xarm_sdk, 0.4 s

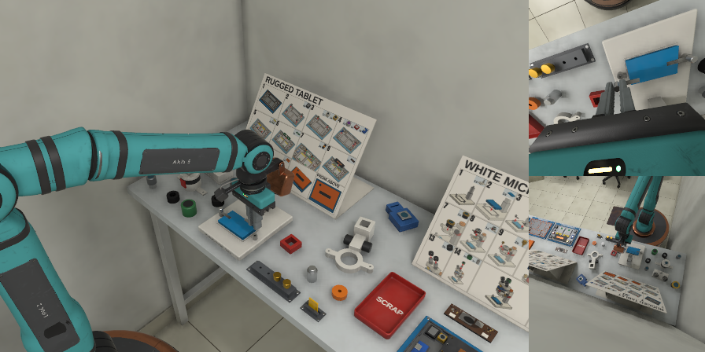R 550 -39 87, 0 0 -100, -4 100 0, 11. Base. Camera 28 -745 934, 49 61 -62, 77 -64 -3
arm.set_servo_cartesian([550.3, -39.5, 87.1, -179.9, -0.1, -177.7])
arm.set_gripper_position(83)
base.move(0.0, 0.0, 0.0)

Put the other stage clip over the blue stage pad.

arm.set_servo_cartesian([554.4, -32.6, 61.4, -180.3, -0.2, -174.2])
arm.set_gripper_position(64)
base.move(0.1, 0.1, 0.0)
